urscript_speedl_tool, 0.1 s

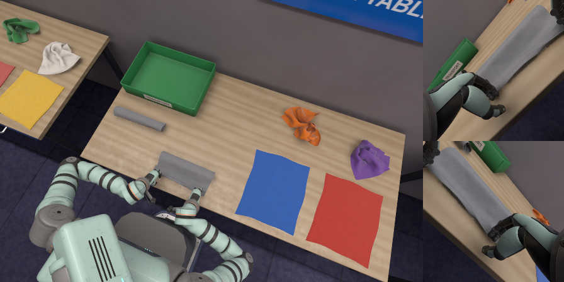R -73 1104 126, 0 100 -1, 39 1 92, 20, tips 13 23 104, 18 56 105, 3 56 105. L -258 1103 207, 1 100 0, -38 0 -92, 20, tips 13 -23 104, 18 -55 105, 3 -55 105. Base. Camera 1122, 0 94 34, 100 0 0

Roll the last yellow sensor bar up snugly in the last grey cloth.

speedl(in_tool([0.005, -0.013, -0.022, 0.00, 0.00, 0.00]), a=5) # right
rq_move(192) # right
set_thumb([0.000, 0.000, 0.000]) # right
set_index([0.000, 0.000, 0.000]) # right
set_middle([0.000, 0.000, 0.000]) # right
speedl(in_tool([0.002, 0.010, -0.024, 0.00, 0.00, 0.00]), a=5) # left
rq_move(190) # left
set_thumb([0.000, 0.000, 0.000]) # left
set_index([0.000, 0.000, 0.000]) # left
set_middle([0.000, 0.000, 0.000]) # left
set_base([0.000, 0.000, 0.00])
